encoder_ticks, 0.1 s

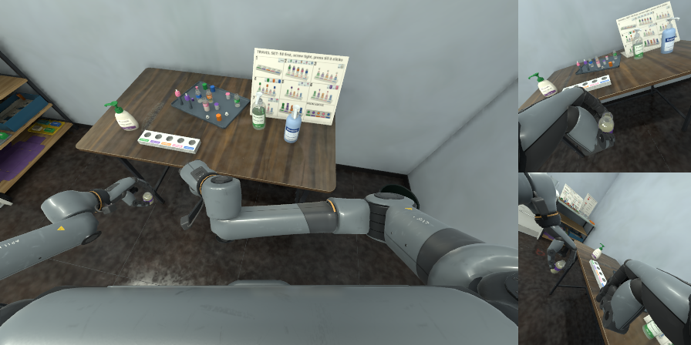R joints 40 20 -81 111 -7 -63 66, 413 189 205, 24 20 -95, 73 61 31, 0, tips 24 44 81, 23 47 124, 6 44 75, -13 40 67. L joints -20 84 -29 111 38 -4 55, 427 384 96, 5 -34 -94, -100 2 -6, 22, tips 16 -27 123, 25 -63 125, 6 -66 124, -14 -43 57. Torso joints 735. Base. Head 0 57. Camera 116 1 727, 55 0 -84, 0 -100 0
2504,2273,1129,3306,1968,1328,2799,0,24,44,81,23,47,124,6,44,75,-13,40,67,1821,3003,1715,3314,2481,2000,2673,22,16,-27,123,25,-63,125,6,-66,124,-14,-43,57,735,0,0,2048,2047,2696

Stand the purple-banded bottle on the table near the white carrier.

2505,2272,1130,3304,1971,1329,2799,0,24,44,81,24,47,124,6,44,75,-13,41,67,1827,3005,1709,3312,2484,2000,2673,7,19,-48,117,24,-53,121,6,-57,121,-13,-43,57,735,44,0,2047,2046,2696
